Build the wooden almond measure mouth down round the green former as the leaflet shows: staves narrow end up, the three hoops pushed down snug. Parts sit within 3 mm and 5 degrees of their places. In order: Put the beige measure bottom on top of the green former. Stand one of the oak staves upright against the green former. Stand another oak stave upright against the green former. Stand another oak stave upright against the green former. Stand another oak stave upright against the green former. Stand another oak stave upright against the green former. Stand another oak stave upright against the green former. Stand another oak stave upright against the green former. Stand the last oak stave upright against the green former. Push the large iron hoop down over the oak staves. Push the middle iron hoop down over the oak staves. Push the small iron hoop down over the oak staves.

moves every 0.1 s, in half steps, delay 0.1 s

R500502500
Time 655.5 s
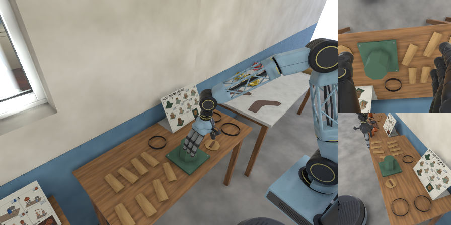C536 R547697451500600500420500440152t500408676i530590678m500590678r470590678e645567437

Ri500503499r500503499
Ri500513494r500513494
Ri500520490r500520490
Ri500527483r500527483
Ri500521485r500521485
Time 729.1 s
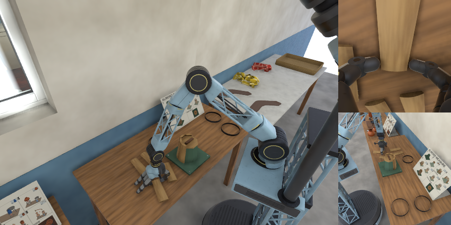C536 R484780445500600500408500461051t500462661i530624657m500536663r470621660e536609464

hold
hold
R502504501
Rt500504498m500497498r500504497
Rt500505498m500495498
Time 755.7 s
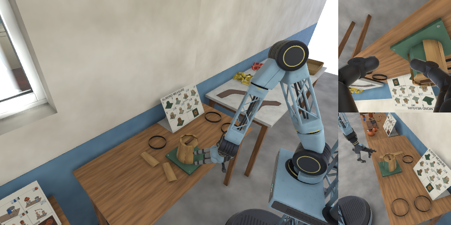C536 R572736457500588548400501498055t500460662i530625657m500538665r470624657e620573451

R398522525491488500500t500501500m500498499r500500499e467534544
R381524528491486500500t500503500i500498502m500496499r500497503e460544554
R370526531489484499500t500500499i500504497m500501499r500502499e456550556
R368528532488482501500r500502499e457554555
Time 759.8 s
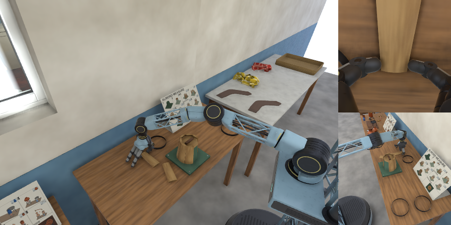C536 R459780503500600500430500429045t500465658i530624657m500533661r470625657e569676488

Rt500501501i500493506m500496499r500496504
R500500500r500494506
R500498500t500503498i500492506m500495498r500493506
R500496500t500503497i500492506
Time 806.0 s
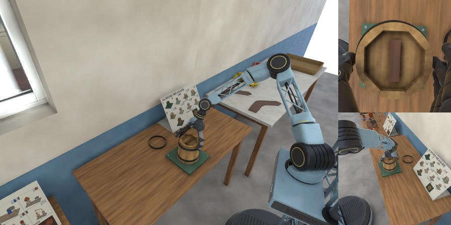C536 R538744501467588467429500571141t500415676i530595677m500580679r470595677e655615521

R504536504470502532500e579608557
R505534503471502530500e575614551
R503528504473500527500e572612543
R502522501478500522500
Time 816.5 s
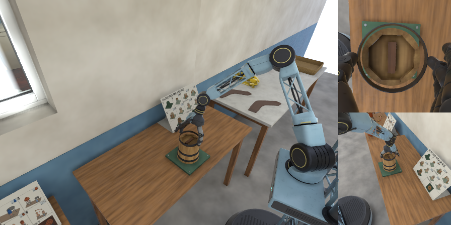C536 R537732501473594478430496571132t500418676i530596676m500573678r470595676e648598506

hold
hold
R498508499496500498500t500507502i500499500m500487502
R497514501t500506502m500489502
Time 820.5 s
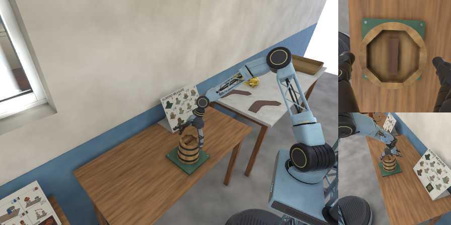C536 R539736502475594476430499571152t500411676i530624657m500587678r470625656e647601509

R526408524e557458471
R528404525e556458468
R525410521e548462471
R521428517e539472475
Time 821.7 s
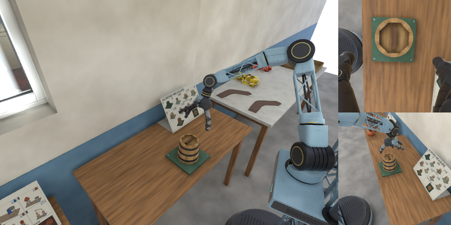C536 R547706510475594476430499571152t500411676i530624657m500587678r470625657e664589499

hold
hold
hold
hold
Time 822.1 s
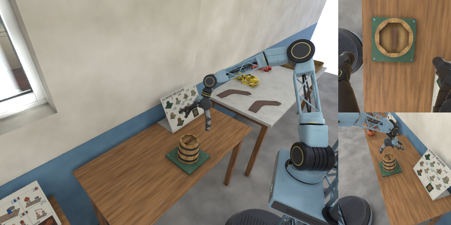C536 R547706510475594476429499571152t500411676i530624657m500587678r470625657e664589499

hold
hold
hold
hold
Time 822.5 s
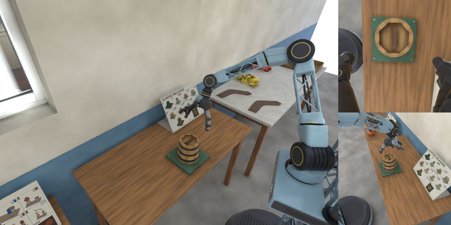C536 R547706510475594476429499571152t500411676i530624657m500587678r470625657e664589499

done
